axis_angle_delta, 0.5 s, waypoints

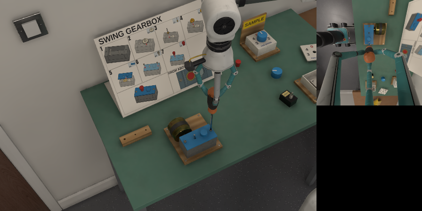R 476 -8 244, 1 -1 -100, 86 -51 1, 25, tips 0 -21 198, 18 11 199, -11 7 197. Base. Camera -60 374 1055, 57 -22 -79, -44 -89 -7

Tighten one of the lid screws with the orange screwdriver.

position: -0.5 0.4 -0.1; rotation: 0.00 0.00 -1.00 75.7; gripper: 1.0; thumb: 0.2 2.6 -0.9; index: -3.2 -2.7 -1.8; middle: 1.9 -1.2 -0.8
base: 0.0 0.0 0.0
